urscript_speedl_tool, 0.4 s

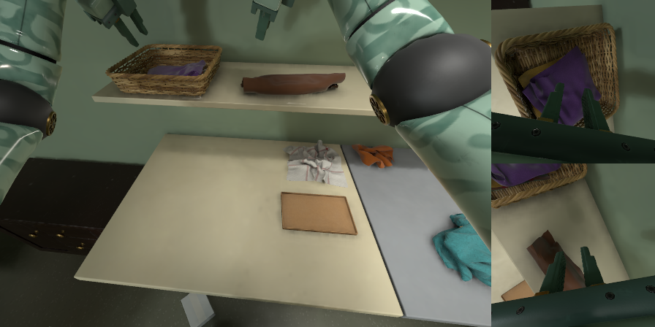R 40 98 525, -12 81 57, 33 -51 79, 24. L -264 117 551, 1 83 56, 50 -49 71, 28. Base. Head 6 46. Camera 1405, 0 72 70, 100 0 0

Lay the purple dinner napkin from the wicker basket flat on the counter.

speedl(in_tool([0.000, 0.000, 0.000, 0.00, 0.00, 0.00]), a=5) # right
rq_move(199) # right
speedl(in_tool([0.008, 0.029, 0.067, -0.04, 0.08, 0.61]), a=5) # left
rq_move(183) # left
set_base([0.000, 0.000, 0.000])
set_head([0.00, 0.00])
